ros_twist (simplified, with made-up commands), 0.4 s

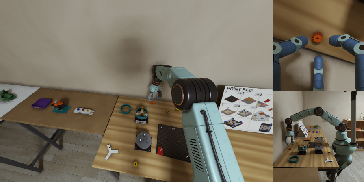R 611 72 84, -2 2 -100, 27 96 1, 42, tips 0 -29 146, 25 14 146, -25 15 147. Base. Camera 59 210 669, 74 0 -68, 0 -100 0

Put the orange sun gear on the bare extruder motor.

twist: {linear: {x: 0.013, y: 0.009, z: -0.031}, angular: {x: -0.03, y: -0.03, z: 0.06}}
gripper: {position: 0.042}
thumb: {thumb_x: 0.000, thumb_y: 0.000, thumb_z: 0.000}
index: {index_x: 0.000, index_y: 0.000, index_z: 0.000}
middle: {middle_x: 0.000, middle_y: 0.000, middle_z: 0.000}
cmd_vel: {linear: {x: 0.000, y: 0.000}, angular: {z: 0.000}}
